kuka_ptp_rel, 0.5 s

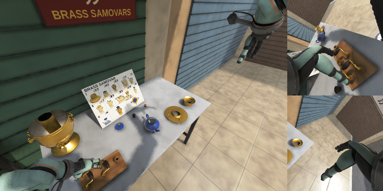R joints 123 83 -97 85 -142 120 -141, 520 -440 534, 1 0 -100, 50 -87 1, 81, tips 13 -10 103, 18 89 104, 3 90 105. L joints 31 74 -62 130 52 -46 24, 340 211 103, 9 11 -99, -51 86 5, 81, tips 12 10 103, 20 -87 105, 5 -89 105. Torso joints 274. Base. Camera 131 -9 693, 77 -9 -63, -10 -99 1

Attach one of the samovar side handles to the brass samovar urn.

L: PTP_REL {A1 -3.63, A2 -4.41, A3 -0.73, A4 -5.51, A5 -5.65, A6 2.74, A7 -1.16}
L: GRIP(48.8)
L: SET_thumb({thumb_x 0.1, thumb_y -20.4, thumb_z 1.1})
L: SET_index({index_x 0.3, index_y 21.0, index_z 1.5})
L: SET_middle({middle_x -0.1, middle_y 21.4, middle_z 0.3})
